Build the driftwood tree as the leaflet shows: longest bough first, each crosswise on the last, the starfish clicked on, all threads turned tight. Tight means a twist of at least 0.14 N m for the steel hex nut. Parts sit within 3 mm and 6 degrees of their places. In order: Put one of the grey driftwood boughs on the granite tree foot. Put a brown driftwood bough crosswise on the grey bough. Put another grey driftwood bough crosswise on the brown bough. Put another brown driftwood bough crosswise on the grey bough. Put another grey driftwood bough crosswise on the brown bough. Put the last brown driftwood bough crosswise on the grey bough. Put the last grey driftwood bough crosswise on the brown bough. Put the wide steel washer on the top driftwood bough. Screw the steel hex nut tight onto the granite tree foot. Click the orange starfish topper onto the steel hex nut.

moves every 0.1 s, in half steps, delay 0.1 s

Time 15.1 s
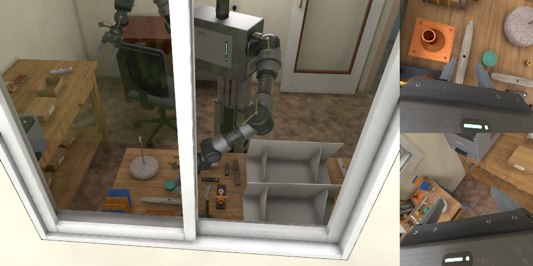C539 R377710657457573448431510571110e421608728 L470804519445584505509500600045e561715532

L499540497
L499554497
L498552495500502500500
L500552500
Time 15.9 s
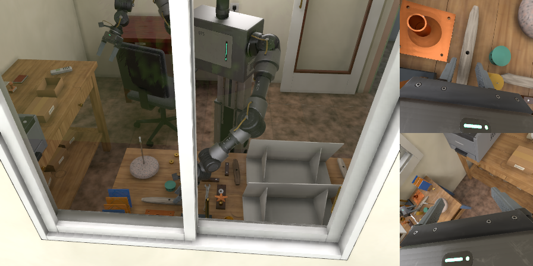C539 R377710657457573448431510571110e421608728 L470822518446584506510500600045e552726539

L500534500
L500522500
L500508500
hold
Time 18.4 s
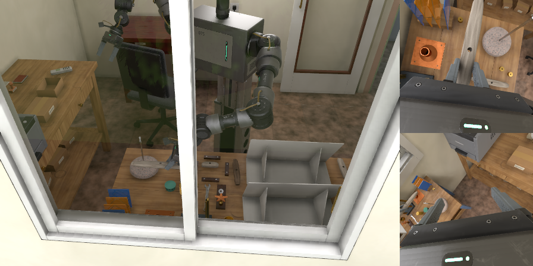C539 R377710657457573448431510571110e421608728 L462778533446584504509501600030e559703528

L472396548
L469400552502498501500
L465406557
L458420570e443444511
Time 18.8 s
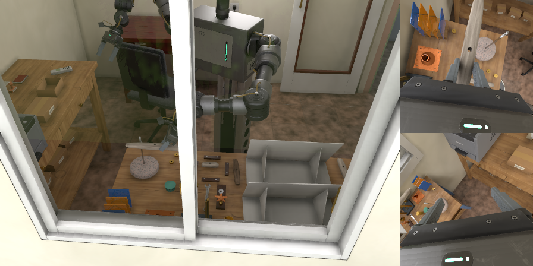C539 R377710657457573448431510571110e421608728 L456758542446584504508500600030e554691527

L454438581
L449476588
L447512589500498500500
L448546587
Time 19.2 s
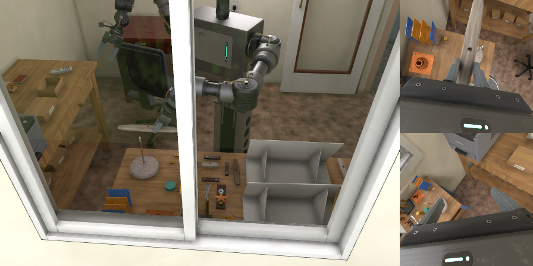C539 R377710657457573448431510571110e421608728 L448745558446584504508500600030e541683530

L453562579
L458574576
L462574569
L474566548
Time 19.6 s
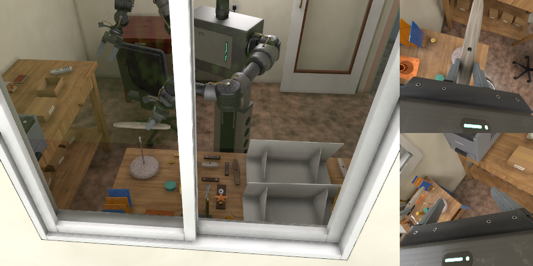C539 R377711657457573448431510571110e421608728 L438757574446584504507500600030e527691538

L484554528
L494532511
hold
hold
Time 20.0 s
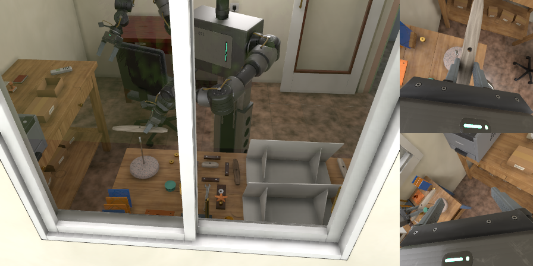C539 R377711657457573448431510571110e421608728 L434768581446584504507500600030e522699544

hold
hold
L501498498
L500500494
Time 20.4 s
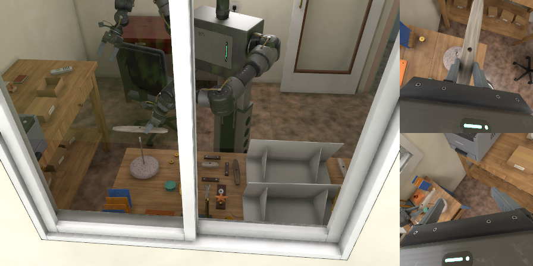C539 R377710657457573448431510571110e421608728 L434768581446584504507500600030e522699543

L500502489
L500502487
L502502488
L501502490
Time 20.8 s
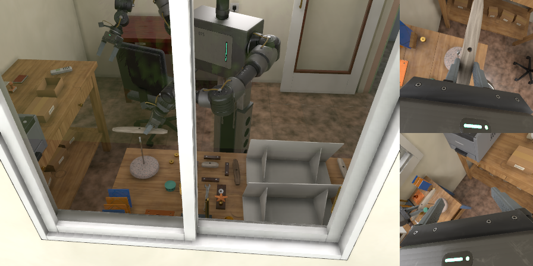C539 R377710657457573448431510571110e421608728 L434768579446584504507500600030e523699543

L500502489
L500502489
L500502489
L500502489
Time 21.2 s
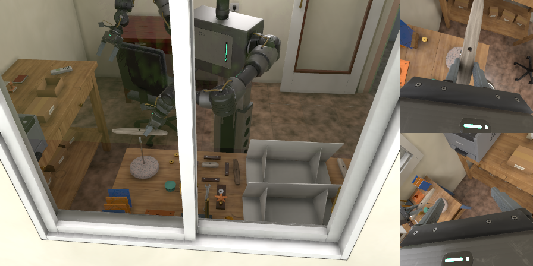C539 R377710657457573448431510571110e421608728 L434769577446584504507500600030e524699542

L500502487
L502502488
L501504490
L501506492
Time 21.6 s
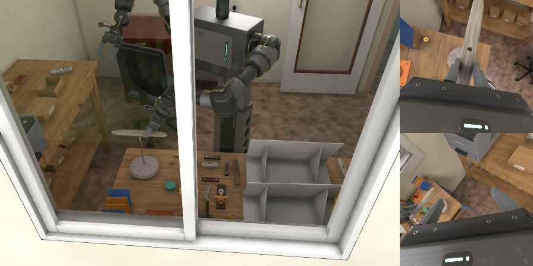C539 R377710657457573448431510571110e421608728 L434769575446584504507500600030e525700542

L500508494
L501508496
L500510500
L500510500
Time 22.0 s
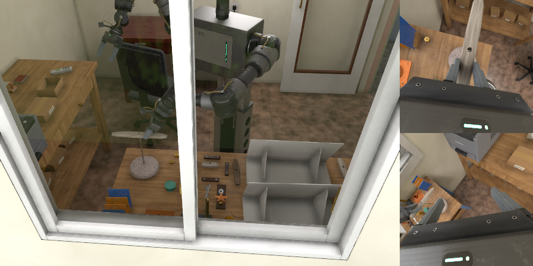C539 R377710657457573448431510571110e421608728 L434771574446584504507500600030e525701542

L500508500
L500504500
hold
hold
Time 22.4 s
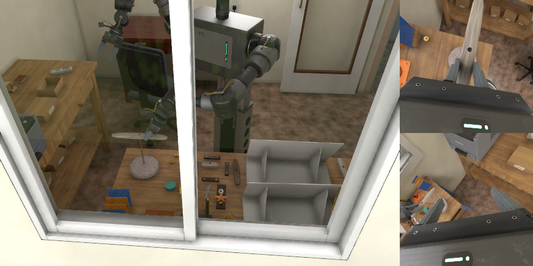C539 R377710657457573448431510571110e421608728 L434773574446584504507500600030e525702542

hold
L502524501
L502552501
L502580501
L500588500
